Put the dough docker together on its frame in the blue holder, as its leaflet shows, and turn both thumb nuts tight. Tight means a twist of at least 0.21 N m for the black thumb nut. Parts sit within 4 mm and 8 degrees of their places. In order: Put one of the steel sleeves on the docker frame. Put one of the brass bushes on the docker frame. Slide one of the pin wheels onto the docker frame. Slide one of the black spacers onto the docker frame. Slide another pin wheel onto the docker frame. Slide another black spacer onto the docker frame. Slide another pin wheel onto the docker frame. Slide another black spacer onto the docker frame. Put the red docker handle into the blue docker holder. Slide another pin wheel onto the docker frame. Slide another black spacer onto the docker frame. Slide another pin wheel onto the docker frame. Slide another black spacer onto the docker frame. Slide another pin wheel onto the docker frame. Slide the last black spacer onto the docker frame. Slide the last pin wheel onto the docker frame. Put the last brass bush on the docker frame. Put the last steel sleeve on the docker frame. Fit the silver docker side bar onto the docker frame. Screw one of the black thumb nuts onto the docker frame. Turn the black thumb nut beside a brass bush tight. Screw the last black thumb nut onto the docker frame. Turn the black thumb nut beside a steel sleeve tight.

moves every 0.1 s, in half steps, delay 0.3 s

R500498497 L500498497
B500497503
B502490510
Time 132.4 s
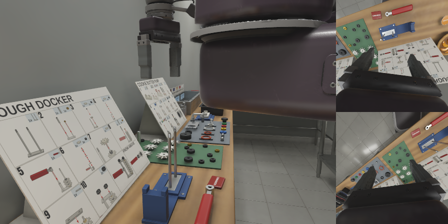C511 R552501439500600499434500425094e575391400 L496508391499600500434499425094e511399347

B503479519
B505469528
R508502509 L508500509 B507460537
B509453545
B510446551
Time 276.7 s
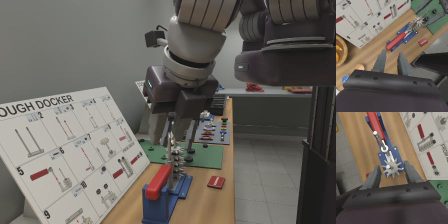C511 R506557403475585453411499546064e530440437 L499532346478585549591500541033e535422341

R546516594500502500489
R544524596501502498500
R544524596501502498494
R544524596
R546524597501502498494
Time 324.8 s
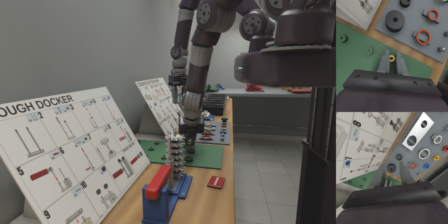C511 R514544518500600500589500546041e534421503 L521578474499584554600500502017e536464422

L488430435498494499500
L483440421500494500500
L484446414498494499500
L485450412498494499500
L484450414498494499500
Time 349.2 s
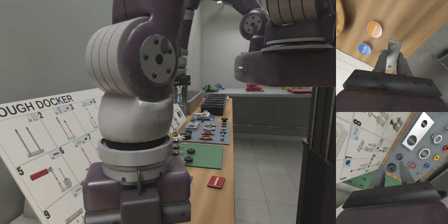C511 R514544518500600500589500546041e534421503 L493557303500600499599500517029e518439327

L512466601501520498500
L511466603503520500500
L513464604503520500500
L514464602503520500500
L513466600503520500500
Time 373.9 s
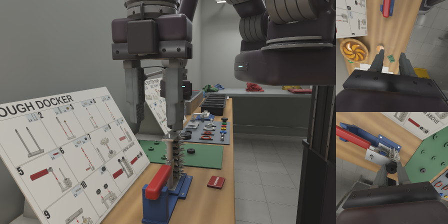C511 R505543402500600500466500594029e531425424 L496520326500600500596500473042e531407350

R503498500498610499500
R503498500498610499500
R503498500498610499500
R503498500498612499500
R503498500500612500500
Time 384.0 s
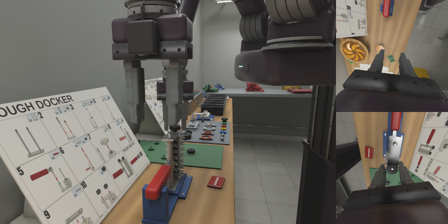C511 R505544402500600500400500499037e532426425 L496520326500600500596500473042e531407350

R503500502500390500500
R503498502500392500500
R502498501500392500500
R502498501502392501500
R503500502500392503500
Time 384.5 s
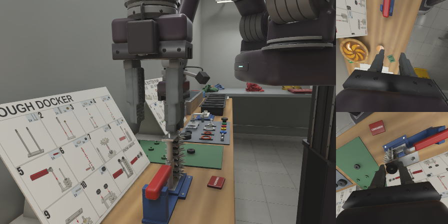C511 R505544402500600500460500408037e532426425 L496520326500600500596500473042e531407350

R503498502500390500500
R503498502500390500500
R502498501500392500500
R502498501502392501500
R502498501502392501500
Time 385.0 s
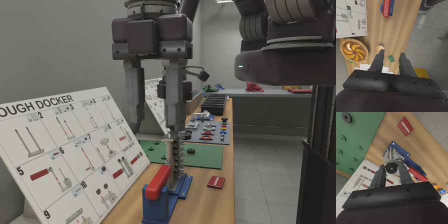C511 R505544402500600500551500414037e532426425 L496520326500600500596500473042e531407350

R502500501502392501500e497496495 Le500500500
R503500502499392502500
R503498502499390502500
R503498502502390501500
R502498501502392501500
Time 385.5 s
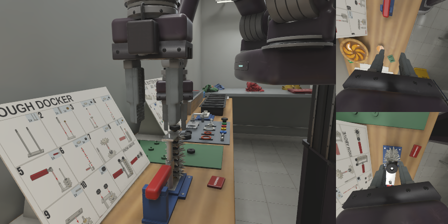C511 R505544402500600500599500511037e532426425 L496520326500600500596500473042e531407350

R502498501500392500500
R502498501500392500500
R503498502499392502500
R503498502499390502500
R502498501502398501500
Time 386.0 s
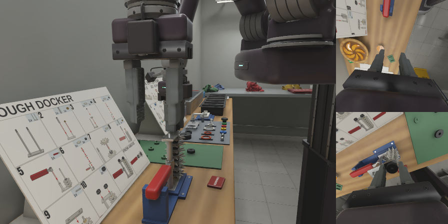C511 R505544402501600500549500587037e532426425 L496520326500600500596500473042e531407350

R502498501502438501500
hold
hold
R502498501500500500490
hold
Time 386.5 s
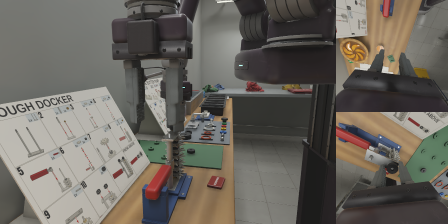C511 R505544402500600501462500592037e532426425 L496520326500600500596500473042e531407350

hold
hold
hold
hold
hold
hold
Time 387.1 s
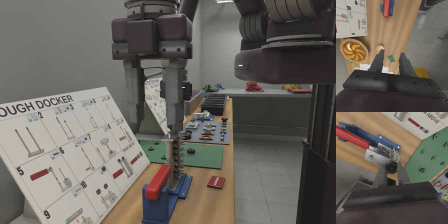C511 R505544403500600501462499592029e532426425 L496520326500600500596500473042e531407350

R503498500497546500500
R503498500497594500500
R503498500498610499500
R503498500500610500500
R503498500500610500500
R503498500498610499500
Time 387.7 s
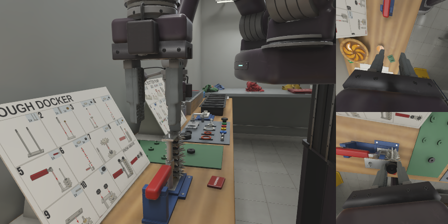C511 R505544403500600500506500600029e532426425 L496520326500600500596500473042e531407350

R503498500497610500500
R503498500497610500500
R503498500498610499500
R503498500498612499500
R503498500498610499500
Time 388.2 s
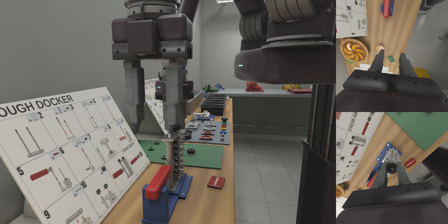C511 R505544403500600500584500554029e532426425 L496520326500600500596500473042e531407350

R503498500498610499500
R503498500498610499500
R503498500498610499500
R503498500498610499500
R503498500498610499500
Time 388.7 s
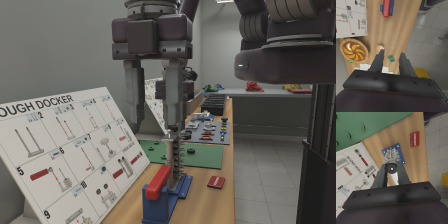C511 R505544403500600500584500445029e532426425 L496520326500600500596500473042e531407350

R503498500498610499500
R503498500497610500500
R503498500497608500500
R503498500498608499500
R503498500498610499500
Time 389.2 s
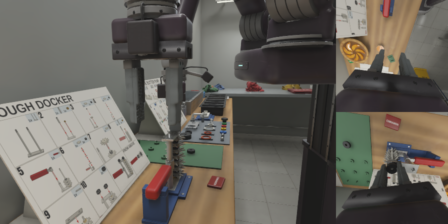C511 R505544403500600501494501400029e532426425 L496520326500600500596500473042e531407350

R503498500497610500500
R503498500499608502500
R503498500500608500500
R503498500498610499500
R503496500497602500500
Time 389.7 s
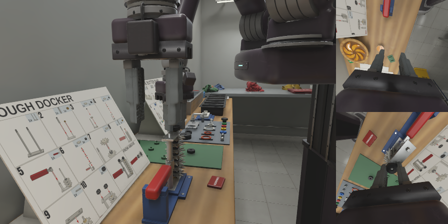C511 R505544402500600500416500446029e532426425 L496520326500600500596500473042e531407350

R503496500499562502500
hold
R503496500500502500500
hold
hold
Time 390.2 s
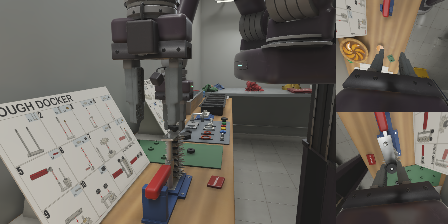C511 R505544402500600500406500533029e532426425 L496520326500600500596500473042e531407350

R503498500497498500508
R503498500497492500500
R503500500500454500500
R503500502502412501500
R502498504502394501500
R502498504500390500500
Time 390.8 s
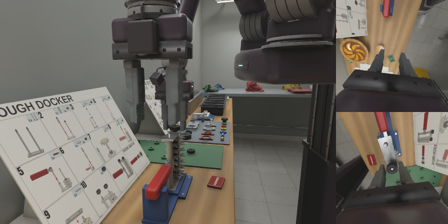C511 R505544402500600500405500531037e532426425 L496520326500600500596500473042e531407350

R503498502500390500500
R503498502500392500500
R502500501500392500500
R502500501502392501500
R503498502502390501500
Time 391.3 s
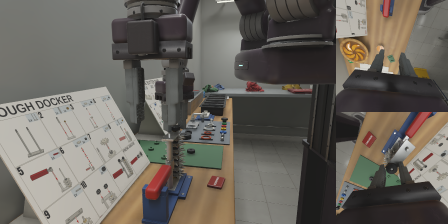C511 R505544402500600500420500440037e532426425 L496520326500600500596500473042e531407350

R503498502500390500500
R502498501500392500500
R502498501502392501500
R502498501502392501500
R503498500500392500500
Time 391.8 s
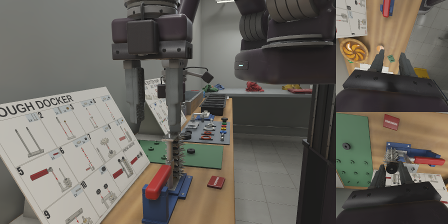C511 R505544402500600500512500401037e532427425 L496520326500600500596500473042e531407350

R502498501500392500500
R503498502499390502500
R503498502500390503500
R502498501502392501500
R502498501502392501500
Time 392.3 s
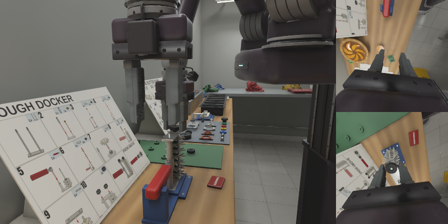C511 R505544402501600500592500460037e532427425 L496520326500600500596500473042e531407350

R502498501500392500500
R502498501500392500500
R503498502500390503500
R503498502500390503500
R503498502500392500500
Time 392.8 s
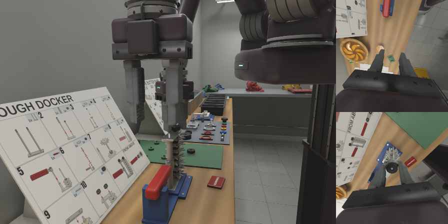C511 R505544402500600500580500559037e533427425 L496520326500600500596500473042e531407350

R502498501500392500500
R502498501500400500500
R502498501500438500500
R503500502499478502500
hold
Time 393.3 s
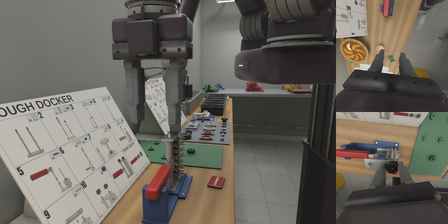C511 R505544402500600500489500599037e533427425 L496520326500600500596500473042e531407350

R503498502500502500489
hold
hold
hold
hold
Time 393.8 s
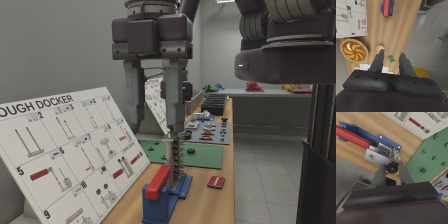C511 R505544403500600500462500592029e533427425 L496520326500600500596500473042e531407350

hold
R501498498500546500500
R501498498500592500500
R501498498500608500500
R500498500500610500500
R502498501500610500500
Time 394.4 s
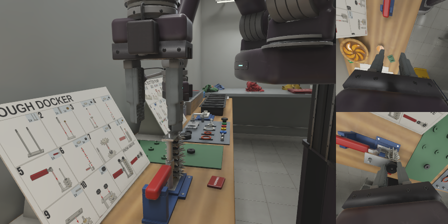C511 R505544403500600500485500599029e533427425 L496520326500600500596500473042e531407350

R502498501499612502500
R502498501497610500500
R502498501498608499500
R502498501498608499500
R502498501500610500500
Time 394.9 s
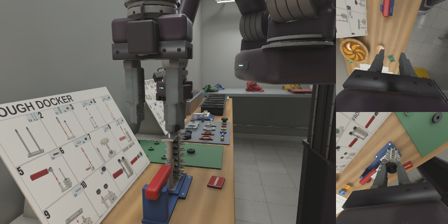C511 R505544402500600500578500562029e533427425 L496520326500600500596500473042e531407350

R502498501498610499500
R504498501498608499500
R504498501498608499500
R504498501498610499500
R504498501498610499500
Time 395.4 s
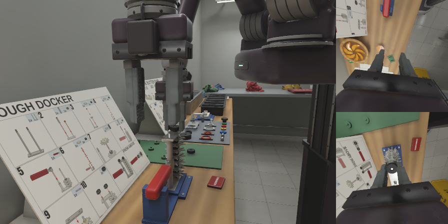C511 R505544402500600500593500464029e533427425 L496520326500600500596500473042e531407350

R504498501498608499500
R504498501498608499500
R503498502500482500500
hold
hold
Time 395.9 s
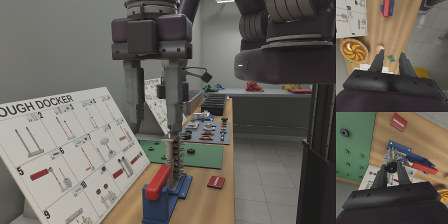C511 R505544402500600500516500401030e533427425 L496520326500600500596500473042e531407350

hold
hold
R502498501500498500490
R503498500500498500490
R503498500500500500490
R502498501499512502500
